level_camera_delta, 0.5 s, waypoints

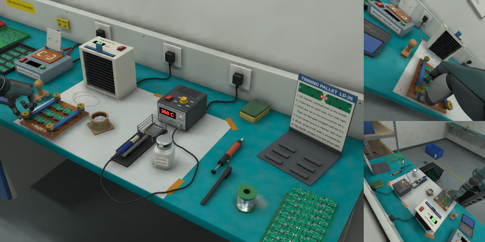R -517 868 1215, 0 100 0, 73 0 69, 12, tips 15 27 125, 15 64 125, 7 45 71. Base. Camera 917, 0 60 80, 100 0 0

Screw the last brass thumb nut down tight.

R500500499500501500496t483504499i516496499m500500500 B501500500
